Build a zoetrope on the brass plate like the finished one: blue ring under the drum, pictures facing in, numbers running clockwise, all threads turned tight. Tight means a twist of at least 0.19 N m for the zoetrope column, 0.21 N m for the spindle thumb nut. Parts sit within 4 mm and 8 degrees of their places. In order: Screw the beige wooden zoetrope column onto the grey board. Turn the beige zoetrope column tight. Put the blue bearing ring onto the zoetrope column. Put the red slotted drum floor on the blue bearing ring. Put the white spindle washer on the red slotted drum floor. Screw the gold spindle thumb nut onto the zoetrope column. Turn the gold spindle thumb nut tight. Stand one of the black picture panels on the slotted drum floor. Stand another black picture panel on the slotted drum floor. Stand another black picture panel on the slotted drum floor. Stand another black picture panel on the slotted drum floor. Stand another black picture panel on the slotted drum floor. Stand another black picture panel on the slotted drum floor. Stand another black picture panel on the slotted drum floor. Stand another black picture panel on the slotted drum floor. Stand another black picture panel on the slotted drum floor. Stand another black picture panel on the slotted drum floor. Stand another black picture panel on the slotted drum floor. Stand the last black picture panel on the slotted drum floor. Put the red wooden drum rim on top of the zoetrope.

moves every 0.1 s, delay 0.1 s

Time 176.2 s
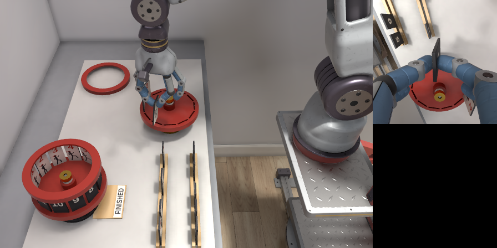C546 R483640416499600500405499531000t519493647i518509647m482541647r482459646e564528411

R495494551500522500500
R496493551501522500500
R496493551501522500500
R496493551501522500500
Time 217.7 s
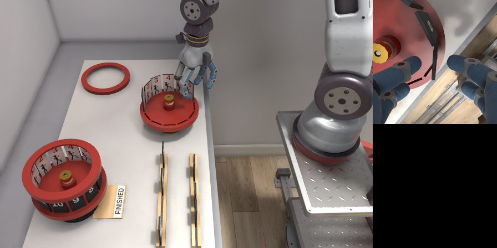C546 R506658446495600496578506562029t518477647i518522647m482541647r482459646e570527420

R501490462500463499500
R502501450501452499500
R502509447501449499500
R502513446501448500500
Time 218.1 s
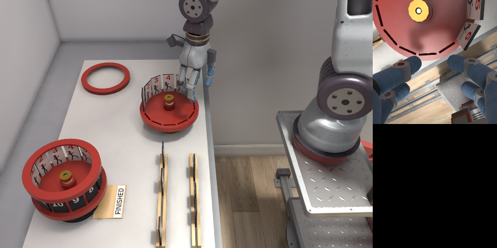C546 R507654429499600496533504594029t518477647i518522647m482541647r482459646e572525413

R503514445500448500500
R503514445500448500500
R502514445500447501500
R502514445500447501500
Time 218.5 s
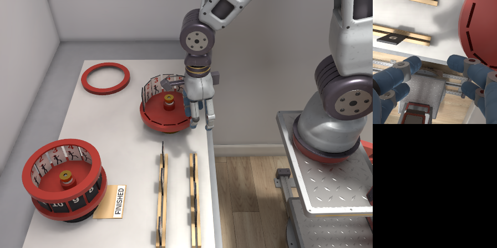C546 R508660406501600499457502590029t518477647i518522647m482541647r482459646e568526406

R502514446500448501500
R503514446500448501500
R503513448499450501500
R501511457499460501500
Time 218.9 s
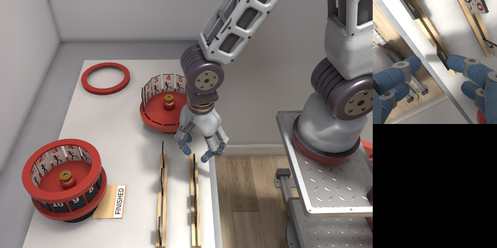C546 R510666382500600501406500533029t518477647i518522647m482541647r482459646e563528397

R501508469499471500500
R500504484499484500500
hold
R500500500
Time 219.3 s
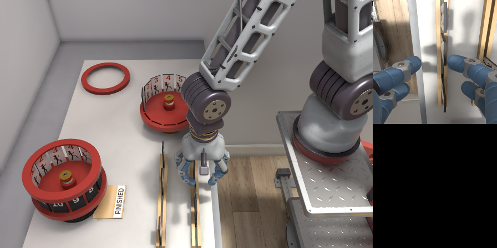C546 R510669371500600500400500497029t518477647i518522647m482541647r482459646e561530392

hold
R499501500
R493509500
R488517499
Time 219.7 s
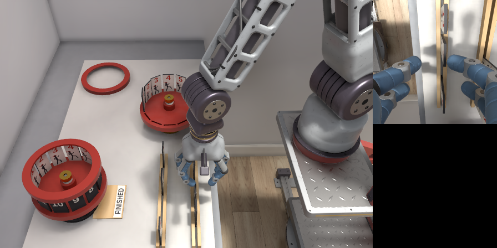C546 R510670371500600500400500497029t518477647i518522647m482541647r482459646e559530392

R491522499
R496521500
R499513501
R500504500
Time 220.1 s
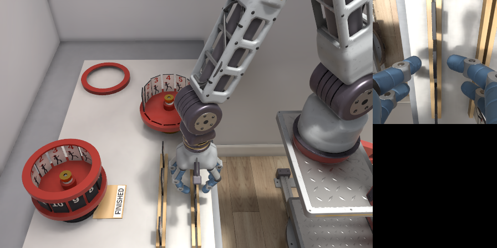C546 R506678371500600500400500498029t518477647i518522647m482541647r482459646e551535389

hold
hold
Rt500505501i500497501
Rt500504501
Rt500505501
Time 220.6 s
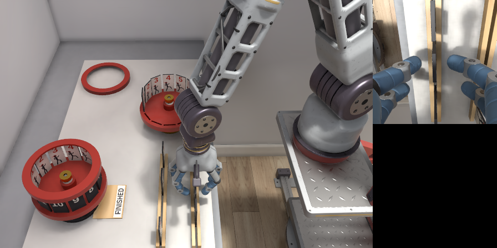C546 R506679371500600500400500498026t518479647i518522647m482541647r482459646e551534389

Rt500506500i500496500
Rt500507499i500495499
Rt500508499
Rt500508498i500495499
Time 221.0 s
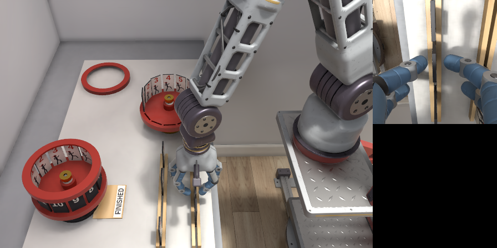C546 R506679371500600500400500498014t518487647i518517647m482541647r482459646e551534389

Ri500496500
Ri500496500
Ri500496499
Ri500495499
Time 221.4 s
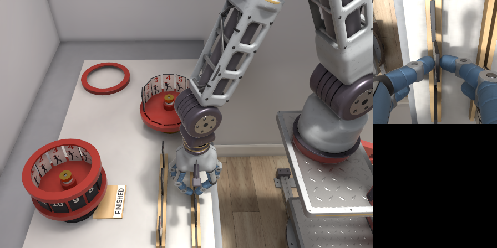C546 R506679371500600500400500498003t518493646i518512647m482541647r482459646e551534389

Ri500495499
R500498500t501501500i500495499
R500486500t501502500i500494498
R500472500t501503500i500493497
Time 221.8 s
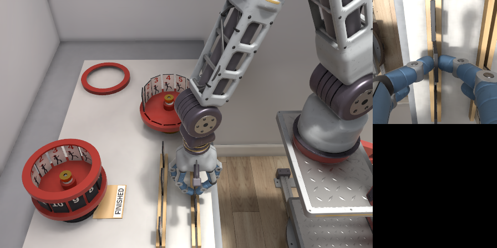C546 R507678371500600500400500498001t519492646i518510647m482541647r482459646e553533390

R500458500t500504500
R500450502500502500500i500493497
R501447508500511500500t499505498
R501451516500522500500
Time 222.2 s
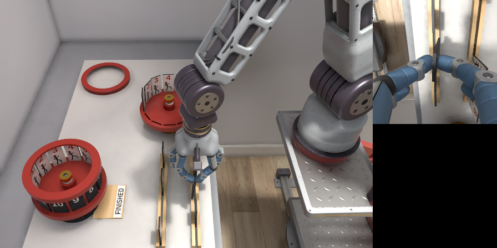C546 R507659372499600500400499501000t519493647i518509646m482541647r482459646e569527397

R501461526500536499500
R501472534500547499500
R502484538500551500500
R503491538501552500500
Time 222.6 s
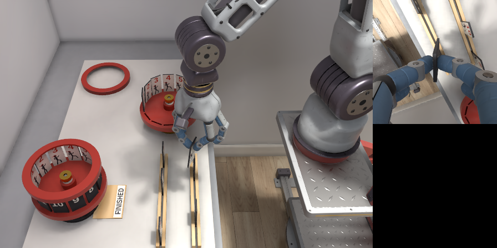C546 R507643384499600499416500555000t518493647i518509646m482541647r482459646e581524404

R502496538501552499500
R502497538501552500500
R502498538501552500500
R502498537501552500500
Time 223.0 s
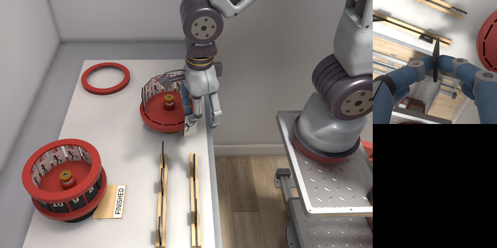C546 R508641400500600500479500598000t518493647i518509646m482541647r482459646e585523407

R502498537500552500500
R502497538500552500500
R502497538501552500500
R502497537501552500500
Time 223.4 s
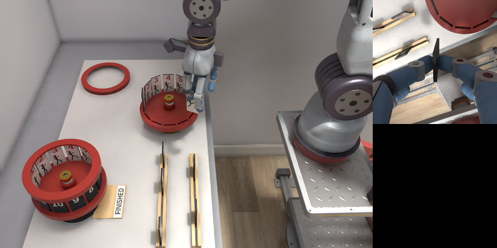C546 R509640417500600499554501584000t518493647i518509646m482541647r482459646e586523409

R502497537501552500500
R502498536501550499500
R501498529501540500500
R501499521501528500500
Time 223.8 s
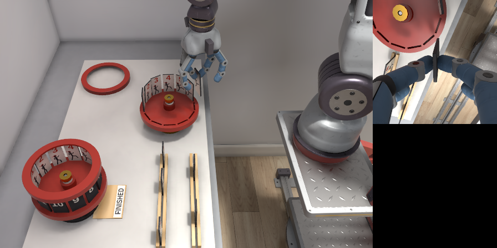C546 R510639432500600500597500525000t518493647i518509646m482541647r482459646e585523411

R501500511500515500500
R500500503500505500500
hold
hold
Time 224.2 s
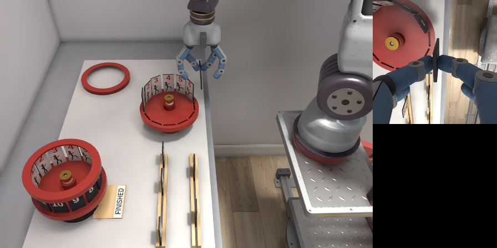C546 R510639436499600500600501505000t518493647i518509646m482541647r482459646e584523411

R499510500500499504500
R498520500500499507500
R495529500500499505500
R491533499
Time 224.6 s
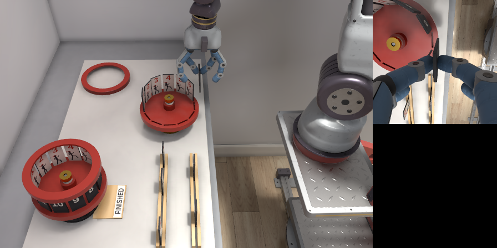C546 R509644437493600500600507506000t518493647i518509646m482541647r482459646e581524412

R493532499
R497525500
R499518500
R500513500
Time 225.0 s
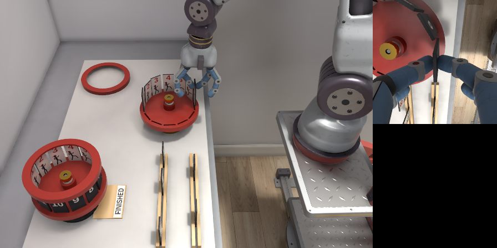C546 R507657436493600500600507507000t518493647i518509646m482541647r482459646e571526416

R500511500
R500510500
R500506500
hold
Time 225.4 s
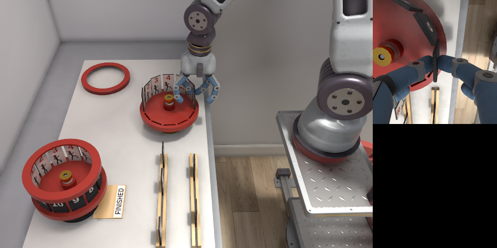C546 R507662436493600500600507507000t518493647i518509646m482541647r482459646e568527417

hold
R500500500t500496499i500503499
hold
Rt500496499
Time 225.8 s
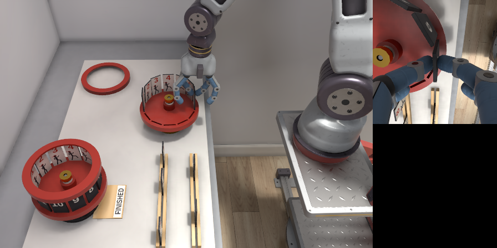C546 R507662436493600500600507507004t518491646i518511646m482541647r482459646e568527417

Rt500496499i500503499
Rt500494500i500504500
Rt500493501i500505501
Rt500492501i500506501
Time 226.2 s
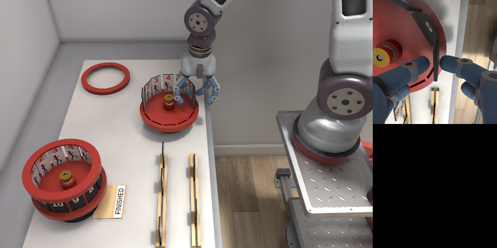C546 R507662436493600500600507507014t518485646i518515645m482541647r482459646e568527417

Rt500493501i500505501
Ri500505500
Ri500505500
Rt500499500
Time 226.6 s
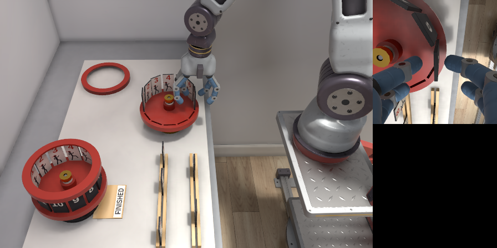C546 R507662436493600500600507507027t518478647i518521646m482541647r482459646e568527417

hold
hold
hold
R500486500
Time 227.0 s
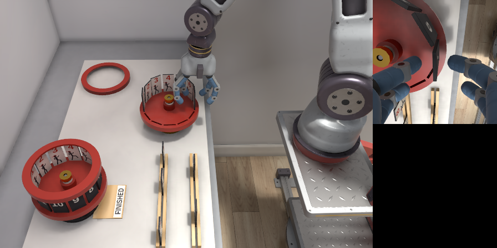C546 R507662436493600500600507507029t518477647i518523646m482541647r482459646e568527417

R499473499500496500500
R496473493500478500500
R491483486500460499500
R489492482500450499500
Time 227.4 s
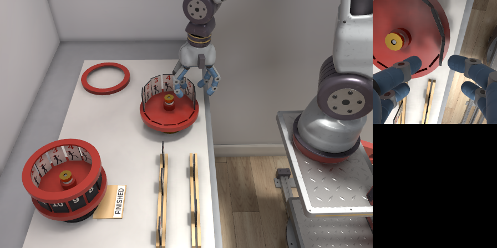C546 R505652433493600498593507537029t518477647i518523646m482541647r482459646e575525414

R488500482500448498500
R488504482500447499500
R489504482501447499500
R489503482501447500500
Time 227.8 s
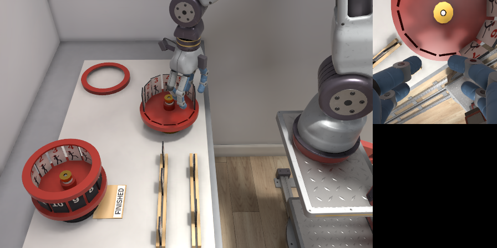C546 R500652425498600496539504592029t518477647i518523646m482541647r482459646e569526413

R489504482501447500500
R489504482501447500500
R489504482501447500500
R489504482500447501500
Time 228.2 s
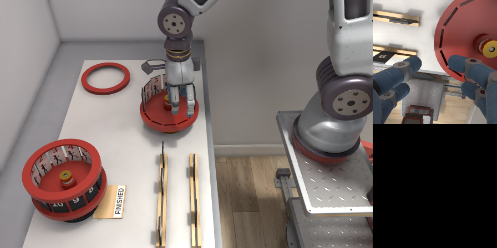C546 R495654417501600498462502593029t518477647i518523646m482541647r482459646e564528411

R489505482500447501500
R489506482500447501500
R489509482500448501500
R490516483500451501500
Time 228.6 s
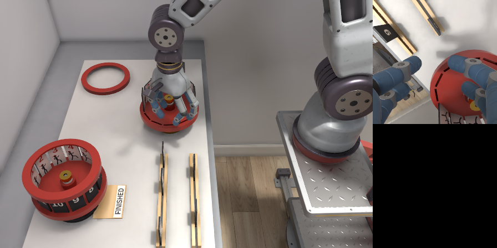C546 R490657410501600500408501539029t518477647i518523646m482541647r482459646e559529408

R491525485500456501500
R495528491500473501500
R499525497
R500515500
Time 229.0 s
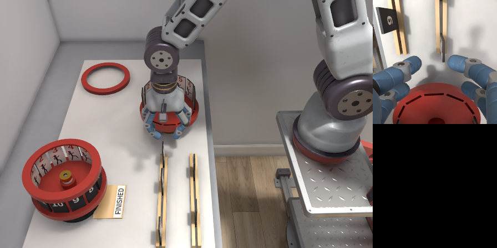C546 R488668405500600500400500498029t518477647i518523646m482541647r482459646e549533407

R500505500499500500500
hold
hold
R493509500
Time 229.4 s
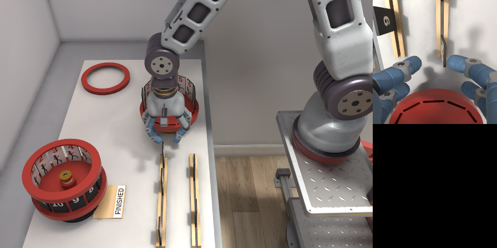C546 R488669405500600499400500497029t518477647i518523646m482541647r482459646e548534407

R487518500
R490523500
R497520500
R499513500501500501500
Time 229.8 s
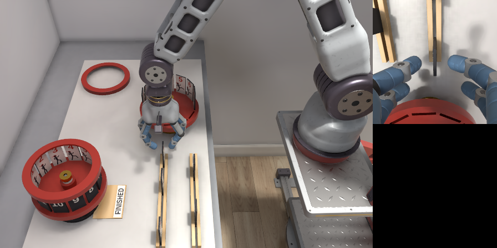C546 R484677405500600499400500498030t518477647i518523646m482541647r482459646e540539407

hold
hold
hold
Rt500505501i500497501
Rt500504501
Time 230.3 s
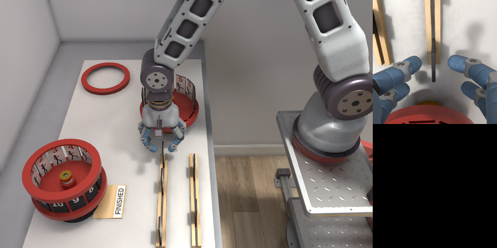C546 R484678405499600500400499498028t518478647i518523646m482541647r482459646e539539406

Rt500505501
Rt500506500i500497501
Rt500507499i500497500
Rt500508499i500496500
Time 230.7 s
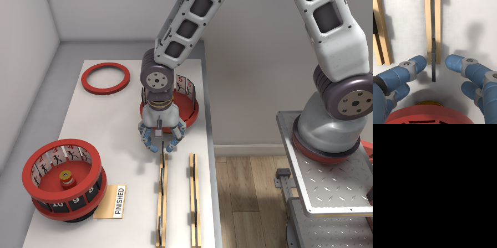C546 R484678405499600500400499498017t518486647i518519648m482541647r482459646e539539406

Rt500508498i500496500
Rt500506499i500496500
Ri500495499
Ri500495499
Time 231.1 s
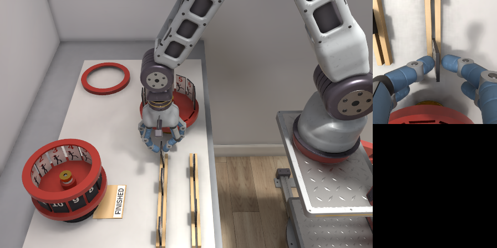C546 R484678405499600500400499498005t518494646i518515647m482541647r482459646e539539406

Ri500495499
Ri500495499
R500498500i500495499
R500487500i500495499
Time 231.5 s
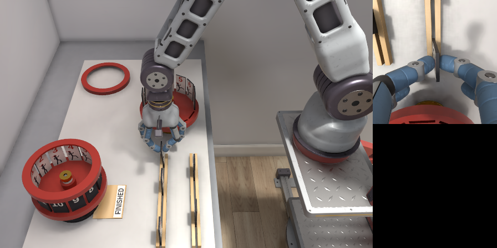C546 R484678405499600500400499498002t518493646i518511647m482541647r482459646e540539406

R501474500500498500500t501501499i500495498
R504461503499487500500i500494498
R507455507499474500500i500493497
R510459511500462500500t500502499
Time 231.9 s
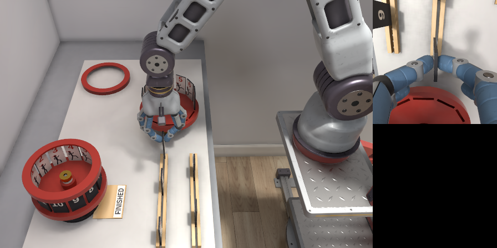C546 R486663407499600499402499478001t519492646i518509646m482541647r482459646e552532407

R512468512501454499500
R513476513500450499500
R513480513500450499500
R513484513500450500500
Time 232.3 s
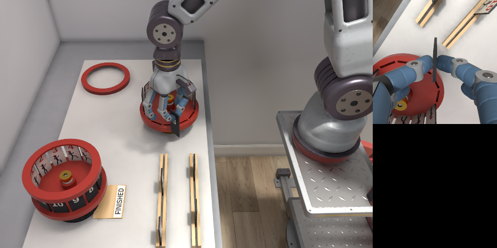C546 R492651412500600499440499420001t519492646i518509646m482541647r482459646e564528409

R514487513500449500500
R514488514500449500500
R514488514500450500500
R514488513501450500500
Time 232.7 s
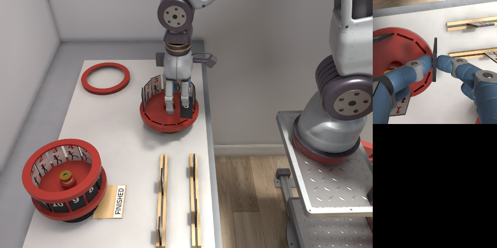C546 R498646418500600499511499401001t519492646i518509646m482541647r482459646e572525410

R513488513501450500500
R513488513500450500500
R512489512500452500500
R510491510500461500500
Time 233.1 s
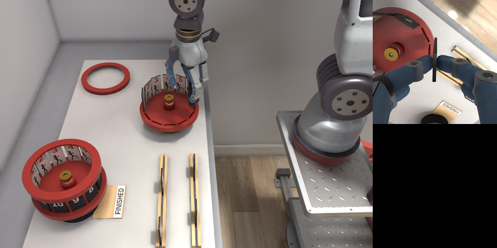C546 R503641424499600500575500434001t519492646i518509646m482541647r482459646e580524410

R508494507500473499500
R504497504500486499500
R501499501501495500500
hold
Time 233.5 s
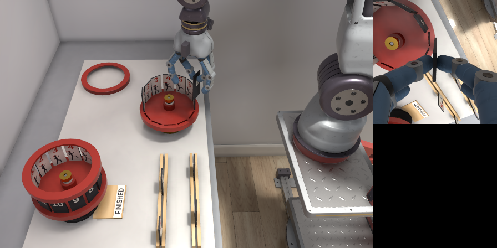C546 R505639426500600500589500455001t519492646i518509646m482541647r482459646e582524410

hold
R497514501500497501500
R495529502500494502500
R494538503
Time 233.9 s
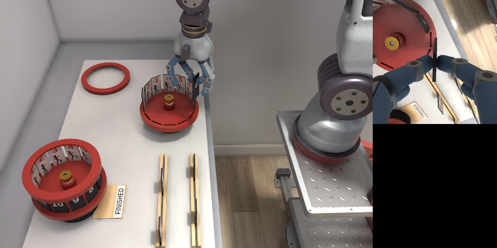C546 R504645426498600500591501459001t519492646i518509646m482541647r482459646e578524411

R495538503
R496531502499500501500
R499521500
R501515500
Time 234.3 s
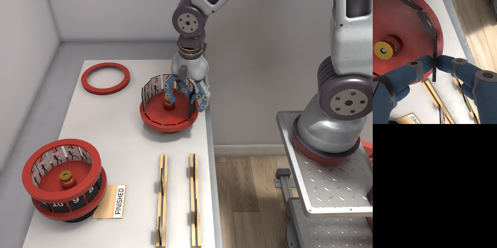C546 R503658427497600499592502460001t519492646i518509646m482541647r482459646e567527414

R500513500
R500508500
hold
hold
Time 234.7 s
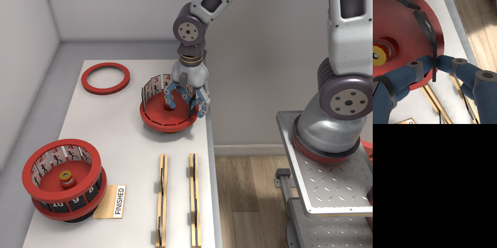C546 R503662427497600499592502460001t519492646i518509646m482541647r482459646e564528414

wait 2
Rt500496499i500503500
hold
Rt500496499
Rt500495499i500503499
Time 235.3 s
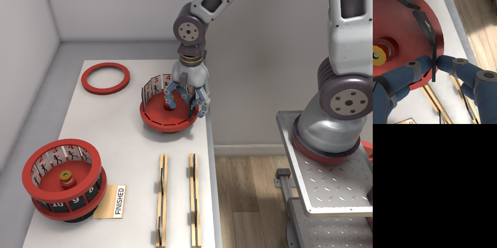C546 R503662427497600499592502460006t519489645i518511646m482541647r482459646e564528414

Rt500493501i500503499
Rt500492501i500503500
Rt500492502i500505501
Ri500505501
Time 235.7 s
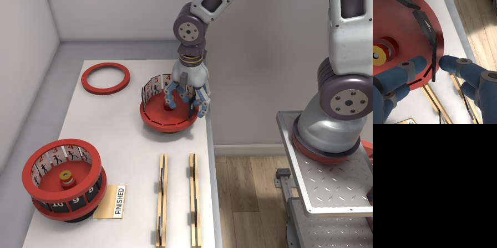C546 R503662427497600499592502460017t519481646i518514645m482541647r482459646e564528414

Ri500505501
Ri500505500
Ri500505500
Ri500504500
